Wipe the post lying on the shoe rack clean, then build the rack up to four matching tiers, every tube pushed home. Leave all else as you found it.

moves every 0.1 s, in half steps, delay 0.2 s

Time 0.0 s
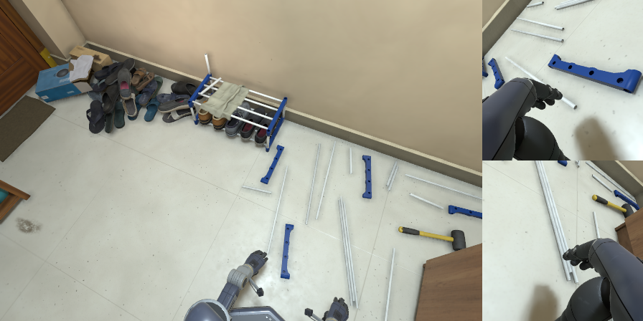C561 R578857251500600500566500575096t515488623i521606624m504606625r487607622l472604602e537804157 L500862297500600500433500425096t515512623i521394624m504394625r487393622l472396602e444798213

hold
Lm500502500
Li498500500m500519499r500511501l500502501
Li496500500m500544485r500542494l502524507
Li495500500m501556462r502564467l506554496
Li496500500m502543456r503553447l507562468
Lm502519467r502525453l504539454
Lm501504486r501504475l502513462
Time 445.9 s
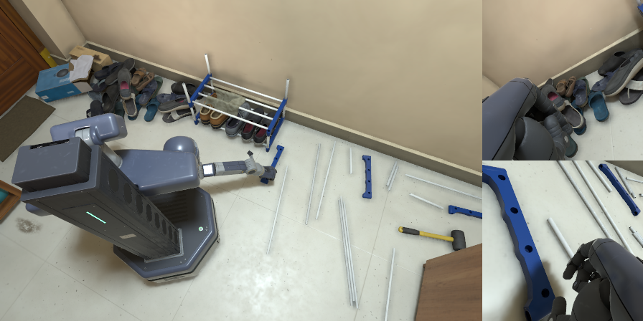C561 R518881425497600499598504522013t517527606i518567608m506543574r490540566l478539560e424802400 L310803471504594534489534407000t521456580i517453624m507457574r490460566l478462560e304802362

R531502399500536497500
R528502401500534497500
R525502411498532497500
R519502433499524498500
R513500458499516498500
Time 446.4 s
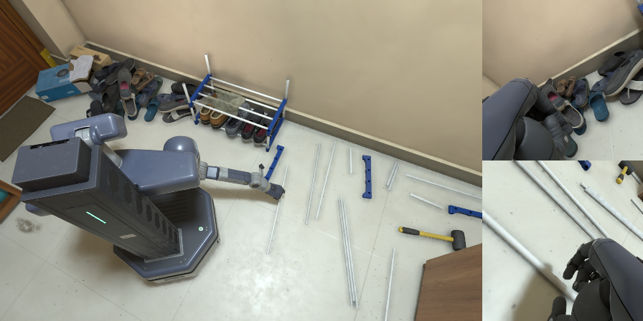C561 R527882398499600501599501488013t517527606i518567608m506543574r490540566l478539560e429802401 L310803471504594534489534407000t521456580i517453624m507457574r490460566l478462560e304802362

R506498478499508498500
hold
R502500499
hold
hold
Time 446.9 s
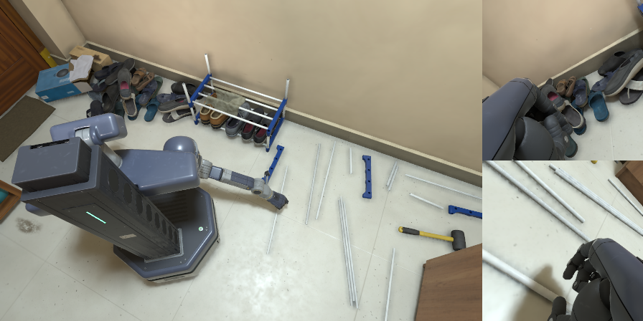C561 R530882387500600500597500474013t517527606i518567608m506543574r490540566l478539560e433801403 L310803471504594534489534407000t521456580i517453624m507457574r490460566l478462560e304802362

R503512500
R505526504
R507542502
R508550504
R505550504
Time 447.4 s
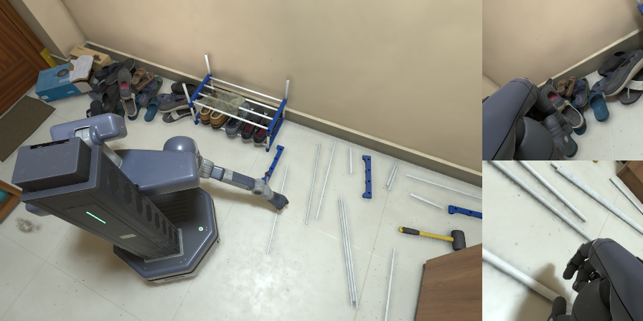C561 R531885387500600500597500475013t517527606i518567608m506543574r490540566l478539560e436801404 L310803471504594534489534407000t521456580i517453624m507457574r490460566l478462560e304802362

R503540500
R502528499
R501518502
hold
Rt501504500i500497501
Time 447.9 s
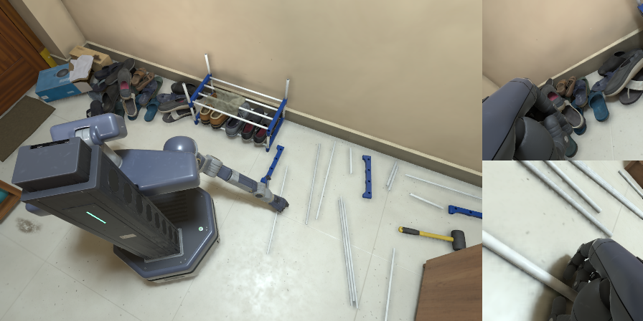C561 R532897388500600500597500475013t517527606i518567608m506543574r490540566l478539560e446799405 L310803471504594534489534407000t521456580i517453624m507457574r490460566l478462560e304802362

Ri500496501
Rt501504501
R496506501t500503501i500496501
Ri500496501
Rt500503500i500495500
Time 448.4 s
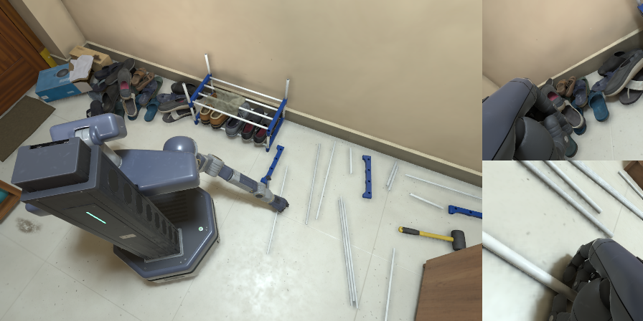C561 R533897388501600500597499474009t517530606i518564607m506543574r490540566l478539560e447799405 L310803471504594534489534407000t521456580i517453624m507457574r490460566l478462560e304802362

Ri501495500
Rt501504500i501495500
hold
Rt500503500i500495500
Rt500503500
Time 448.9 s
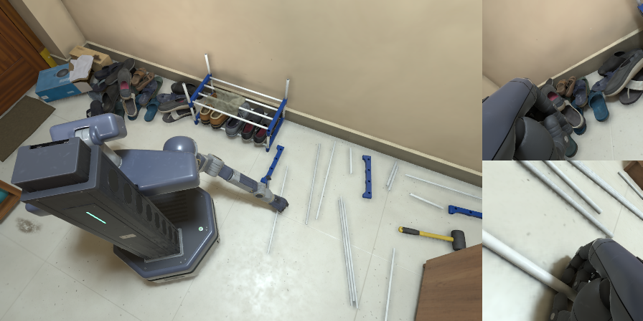C561 R533897388501600500597499474005t517532606i518561608m506543574r490540566l478539560e447799405 L310803471504594534489534407000t521456580i517453624m507457574r490460566l478462560e304802362

Rt500498500i500497500
Rt501505497i501493497m500500499r500500498l501500499
Rt502513492i503487492m500500497r500500497l501500497
Rt503519488i504482488
Rt502517490i503483490m500500497r500500497l501500497
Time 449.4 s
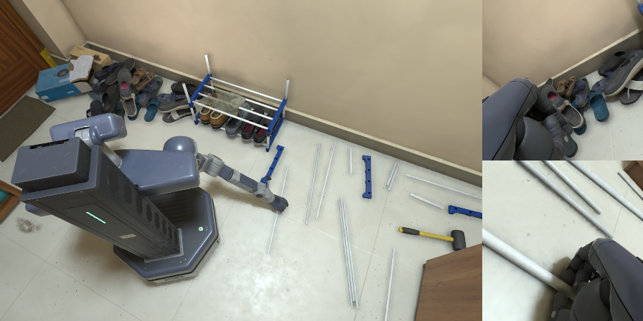C561 R533897388501600500597499475002t517534606i518559608m506543574r490540566l478539560e447799405 L310803471504594534489534407000t521456580i517453624m507457574r490460566l478462560e304802362

Rt502517491m500500497r500500497l501500497
Rm500500497r500500497
Rm500500497r500500497l500500498
R494502495m500500497r500500497l500500498
R494494495500502503500
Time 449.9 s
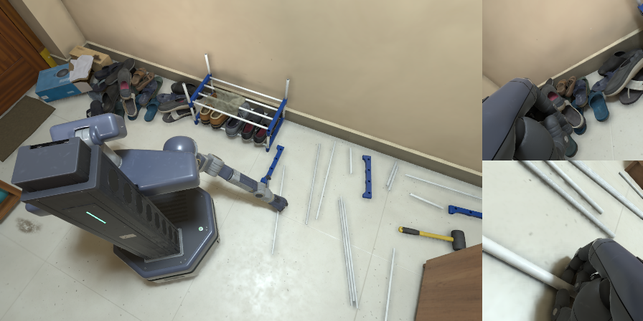C561 R533897388501600500597499475000t517537605i519557606m506543569r490540561l479539555e447798406 L309803471504594534489534407000t521456580i517453624m507457574r490460566l478462560e304802362

R496480495m500500497r500501497l500501498
R501458502502500499500
R504440512503498498500
R511434532506496495500t504517490i504483489m500501498r499501499l500501499
R519434551511494492500e470500507
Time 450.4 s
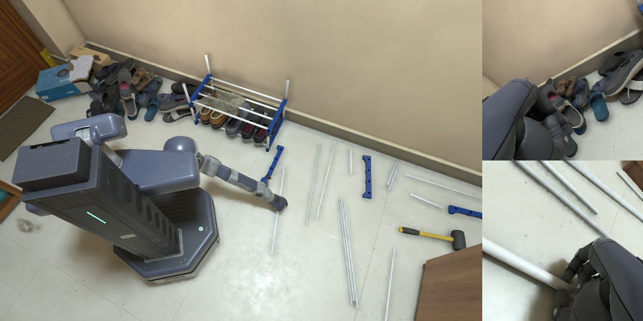C561 R532893388500600500597500474000t517537605i519557607m506543565r491541557l479540552e442800405 L310803471504594534489534407000t521456580i517453624m507457574r490460566l478462560e304802362

R522436566513494488500e478498511
R527436575515492486500m500501499r500502499l500501499e483498510
R530436580516492485500e490496510
R529436581516492485500e493494510
R525436579516490485500e493496510
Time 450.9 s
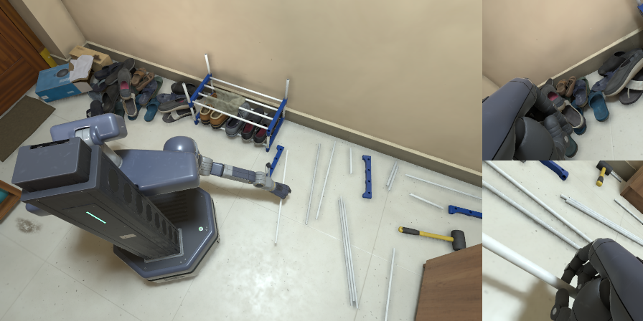C561 R538875403509599510598493479000t517537605i519557607m506545563r490542556l478541551e434800406 L310803471504594534489534407000t521456580i517453624m507457574r490460566l478462560e304802362

R519438578518490487500e493496510
R506440581517490490500e486498505
R492440582518488491500
R483440583520488493500
R477442583519488496500
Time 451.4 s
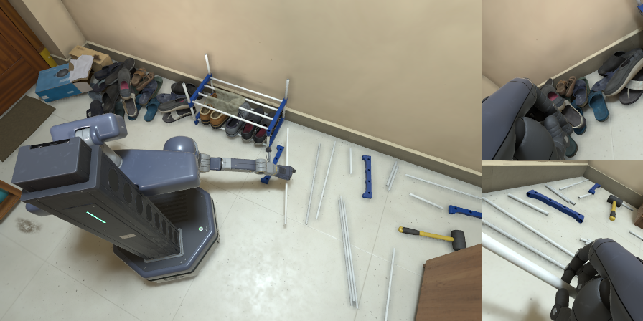C561 R543858426520594527598484486000t518537605i519557607m506545563r490543556l478542551e432799409 L310803471504594534489534407000t521456580i517453624m507457574r490460566l478462560e304802362

R474442585519486496500
R473442583519486496500
R474442582519486496500
R474442582520486497500
R469444581520486497500
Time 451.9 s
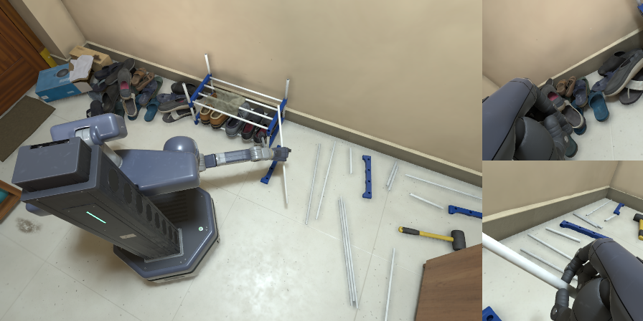C561 R537841450520587545598480495000t518537605i519557607m506545562r490543556l478542551e426799409 L310803471504594534489534407000t521456580i517453624m507457574r490460566l478462560e304802362

R461444575520486497500
R449446569518484501500
R439448562517482502500e477500493
R432450559518482504500
R429450559518482504500
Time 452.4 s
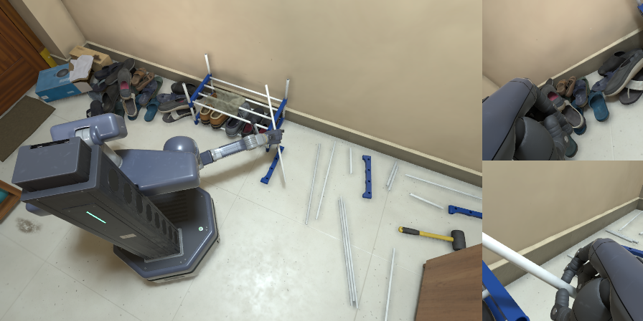C561 R527826472514577563598478504000t518537605i519557607m506545562r490543556l478542551e422798409 L310803471504594534489534407000t521456580i517453624m507457574r490460566l478462560e304802362

R429450559516482505500t503516491i504483488
R431450558516482505500
R431450558518482504500
R429450559518482504500
R428450554516480505500
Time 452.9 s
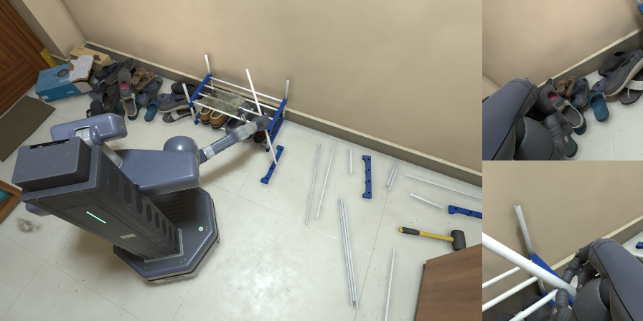C561 R507812489500566575597480517000t518537605i519557607m506545562r490543556l478542551e416798407 L310803471504594534489534407000t521456580i517453624m507457574r490460566l478462560e304802362

R425450550515480506500
R418452537514480509500
R412456526514480509500e481500484
R409458516513478510500
R407458513511478512500
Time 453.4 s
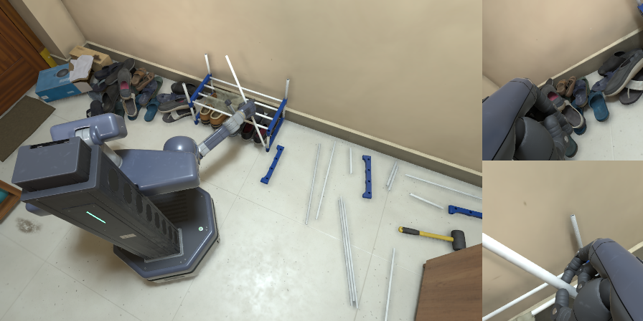C561 R485798504482553583593482532000t518537605i519557607m506545562r490543556l478542551e412798405 L310803471504594534489534407000t521456580i517453624m507457574r490460566l478462560e304802362

R407458510510478510500
R406458511510476510500
R405458514511476512500
R405458514511478512500
R406458511511478512500e481496494
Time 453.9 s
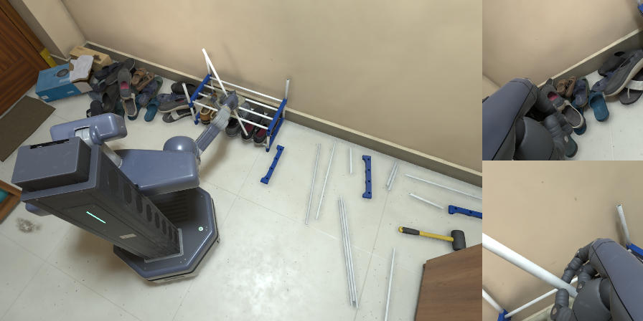C561 R459786507460542582586487549000t518537605i519557607m506545562r490543556l478542551e408799399 L310803471504594534489534407000t521456580i517453624m507457574r490460566l478462560e304802362

R406458508511478512500e481494494
R407460503510476513500
R408460492508476511500
R410462478506476511500
R411466465504474512500
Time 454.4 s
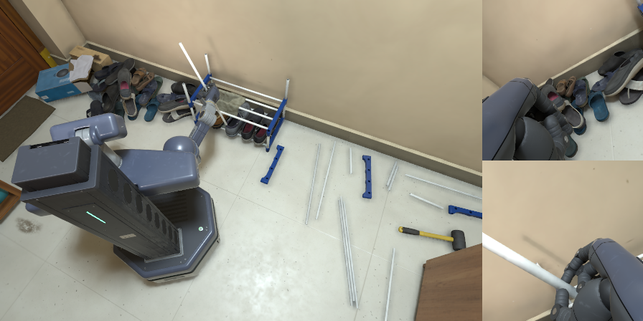C561 R431774510440528575575490565000t518537605i519557607m506545562r490543556l478542551e403798396 L310803471504594534489534407000t521456580i517453624m507457574r490460566l478462560e304802362

R411466459502474513500
R411466459502474513500e498504474
R410466458502472513500e495502476
R413466458502472513500e496504478
R413468458502474513500e497502480
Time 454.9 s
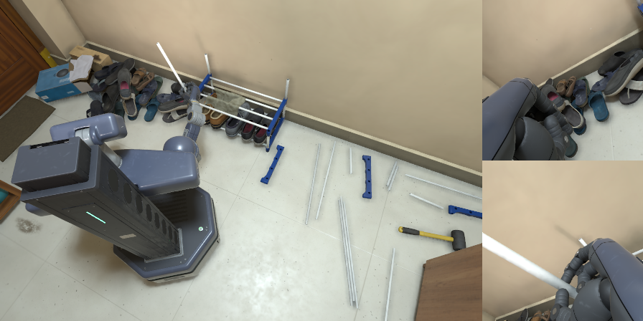C561 R406764501421517559559495580000t518537605i519557607m506545562r490543556l478542551e403799389 L310803471504594534489534407000t521456580i517453624m507457574r490460566l478462560e304802362

R410468458502474513500e496500481
R411468459502474513500e494498485
R419468463504476512500e492498489
R438474472503480510500
R457482480502486506500
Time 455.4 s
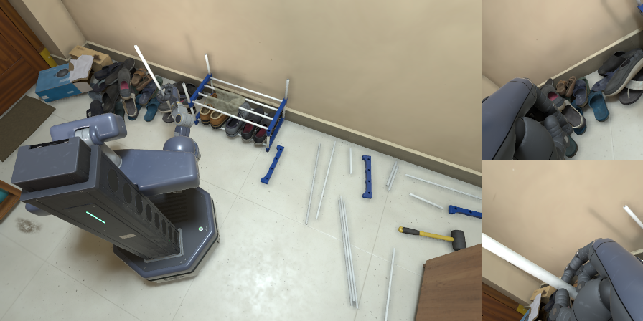C561 R380755488408506538538500593000t518537605i519557607m506545562r490543556l478542551e402800383 L309803471504594534489534407000t521456580i517453624m507457574r490460566l478462560e304802362

R479492489
R495496496501498502500
R502498499
hold
R502502499 L499500498
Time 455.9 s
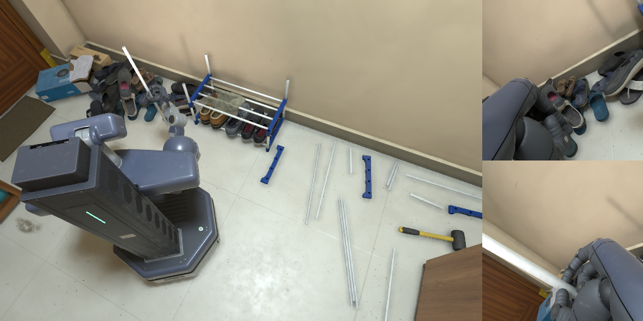C561 R370751483404500528528500596000t518537605i519557607m506545562r490543556l478542551e400799382 L309803471504594534489534407000t521456580i517453624m507457574r490460566l478462560e304802362

R498510497497496502500 L493512498497502502500
R492524493496490505500 L486530498494506505500
R484542489493482508500 L475554494489512506500
R478558484488476511500 L467576490486518508500
R476568481488474514500 L465588487484520509500
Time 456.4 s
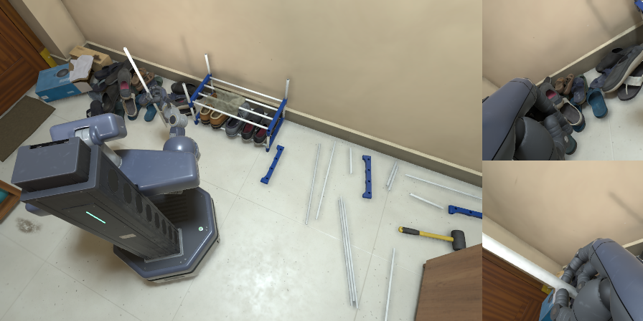C561 R369754483403498524524502597000t518537605i519557607m506545562r490543556l478542551e403800381 L308806470503595532487532406000t521456580i517453624m507457574r490460566l478462560e304802362

R476572481488472514500 L467594483483522508500
R474572482486472515500e521506491 L473596475486524505500e488496491
R473572481486472515500e509502496 L481596469490526503500
R471574479488472514500e501500502 L491596464492528499500
R471574479488470514500 L500596460495528496500
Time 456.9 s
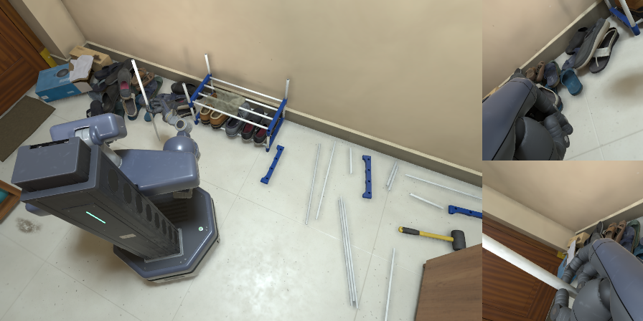C561 R362772477401488500499515599000t518537605i519557607m506545562r490543556l478542551e413804378 L299831465501598518467517407000t521456580i517453624m507457574r490460566l478462560e301801360

R471572479486470515500 L507592457500528493500
R471570482488472514500 L517590452504528492500
R474572482488474511500 L524588449506526491500
R478570484490478510500 L531584449510524490500
R484564489493484508500 L537576449514522489500
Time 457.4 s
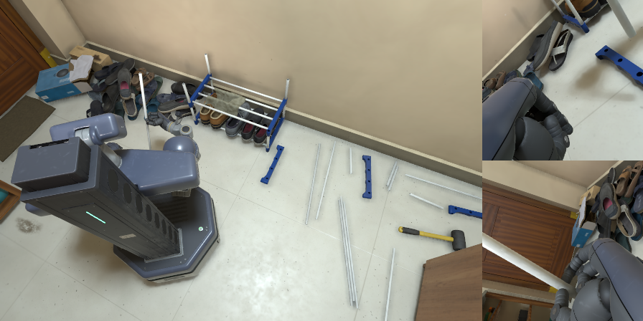C561 R354792471407472476469524592000t518537605i519557607m506545562r490543556l478542551e410803380 L300857454510599514444517419000t521456580i517453624m507457574r490460566l478462560e304802357

R492556493496492505500 L539568453514518489500
R498540497498496501500t503516492i504482487 L532550463511514492500
R499526498 L522532476508510494500
R500512500 L510514487
hold
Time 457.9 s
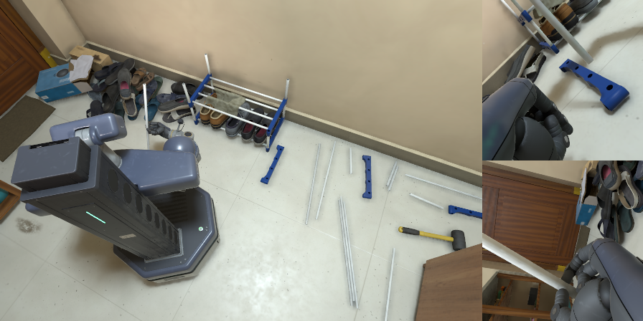C561 R350808468413464466456527586000t518537605i519557607m506545562r490543556l478542551e407801387 L310877442523595522433531433000t521456580i517453624m507457574r490460566l478462560e311804355

hold
hold
hold
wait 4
R502508499
R500518497
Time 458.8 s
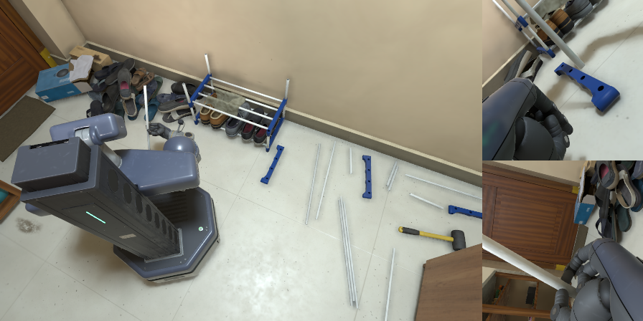C561 R350810468413465466456527586000t518536605i519557607m506545562r490543556l478542551e407801388 L311879440524594523432533435000t521456580i517453624m507457574r490460566l478462560e311804356

R499526496
R499532496
R499536496
R499536496
R499528496
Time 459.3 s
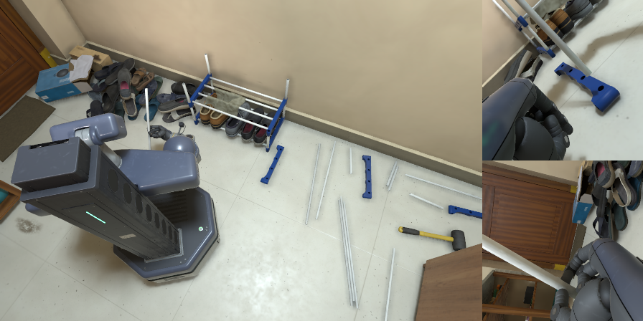C561 R350815467413465466456527586000t518536605i519557607m506545562r490543556l478542551e407801389 L311879440524594523432533435000t521456580i517453624m507457574r490460566l478462560e311804356

R500520497
R499510498
hold
hold
hold
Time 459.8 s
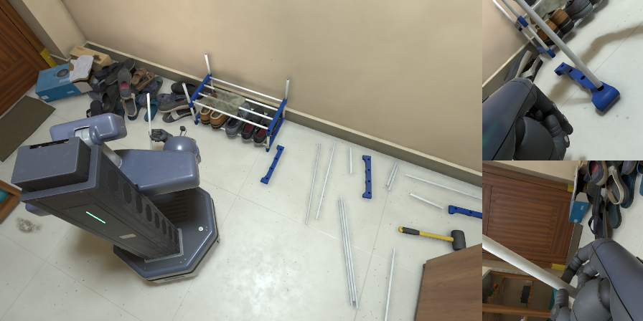C561 R350823466413465466456527586000t518536605i519557607m506545562r490543556l478542551e407800392 L311879440524594523432533435000t521456580i517453624m507457574r490460566l478462560e311804356

R502502499
R503504500
R501504502
R500506500
hold
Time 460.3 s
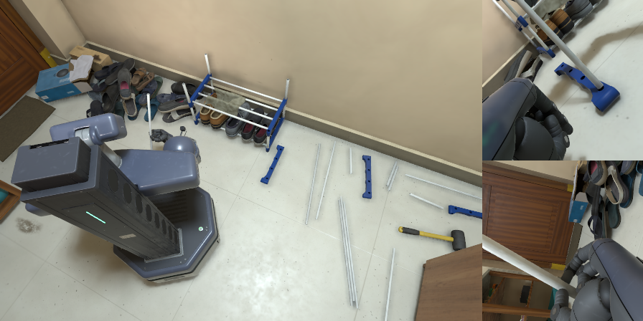C561 R350823466413465466456527585000t518536605i519557607m506545562r490543556l478542551e407800392 L311879440524594523432533435000t521456580i517453624m507457574r490460566l478462560e311804356

hold
R501500502
R504500505
R505500506
R503498500502502499500
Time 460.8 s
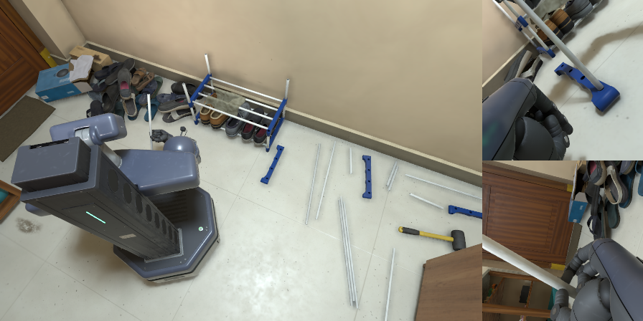C561 R350824467413465466456527585000t518536605i519557607m506545562r490543556l478542551e407800393 L311879440524594523432533435000t521456580i517453624m507457574r490460566l478462560e311804356

R484490472512502493500
R467478443525500486500
R458474429530500483500
R458478424531500481500
R456484423531500481500
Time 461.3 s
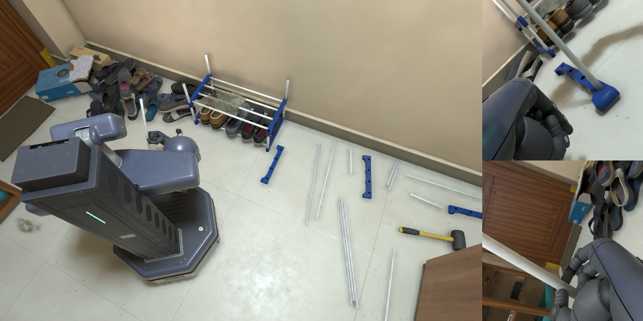C561 R346822459410476463458520589000t518536605i519557607m506545562r490543556l478542551e408802386 L311879440524594523432533435000t521456580i517453624m507457574r490460566l478462560e311804356

R459488426528500484500
R473492451518500491500
R487498477
R495502494
R499504498
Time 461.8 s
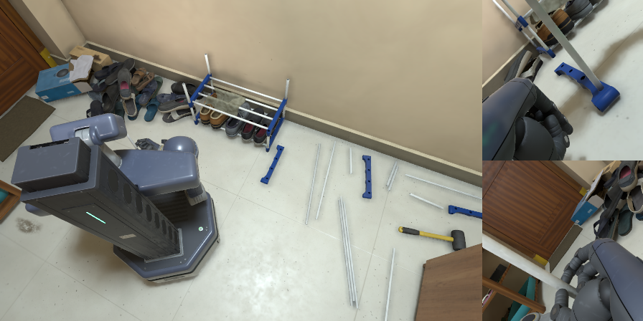C561 R336819442408498460460504592000t518536605i519557607m506545562r490543556l478542551e428806372 L311879440524594523432533435000t521456580i517453624m507457574r490460566l478462560e311804356

hold
hold
hold
L501484504500502500500
L504464509
L509438518502504499500e498500491
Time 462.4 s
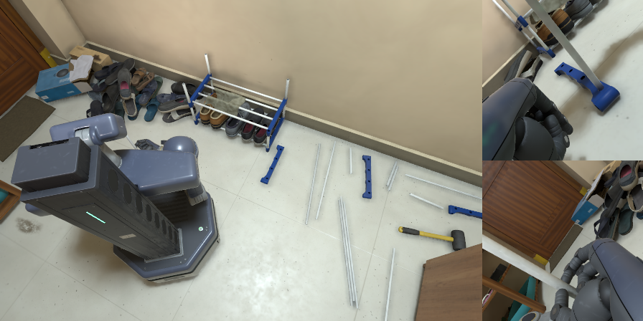C561 R336820442408497460460504592000t518536605i519557607m506545562r490543556l478542551e429806372 L311879440524594523432533435000t521456580i517453624m507457574r490460566l478462560e311804356

L513418523500508497500
L511406527500508497500
L513400530500508497500
L513398530500508497500
L515398529499508496500
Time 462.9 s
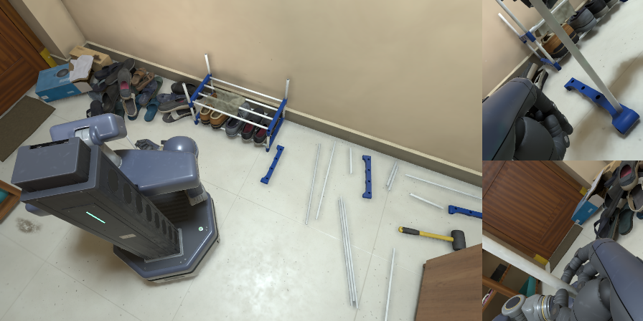C561 R336820442408497460460504592000t518536605i519557607m506545562r490543556l478542551e429806372 L313861445527594522429534438000t521456580i517453624m507457574r490460566l478462560e310804354

L515398529499508496500e453484518
L513398530502508496500e447480523
L513398530502508496500e447478530
L513398528499508496500e449474536
L514398522499508496500e454472535
